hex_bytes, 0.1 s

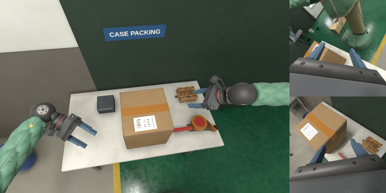R 261 616 377, -60 73 33, 48 -1 88, 80. L -221 650 184, 81 45 -38, -58 69 -42, 79. Camera 1014, 3 85 53, 100 -3 0

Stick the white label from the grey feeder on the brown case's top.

done
